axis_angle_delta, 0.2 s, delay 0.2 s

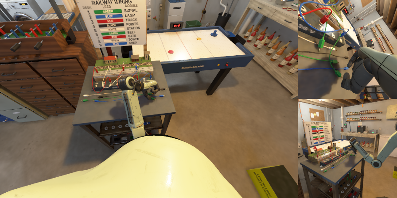R 576 79 46, -5 -41 -91, 91 -39 12, 11, tips 22 35 129, 24 78 131, 8 53 89, -13 48 80. Base. Camera 101 13 668, 57 12 -81, 20 -98 0

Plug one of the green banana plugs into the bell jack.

position: 3.5 7.2 -0.3; rotation: 0.00 -0.45 -0.89 13.9; gripper: 1.4; thumb: 0.0 -0.2 0.0; index: 0.0 0.2 0.0; middle: 0.0 0.0 0.0; ring: 0.0 0.0 0.0
base: 0.0 0.0 0.0
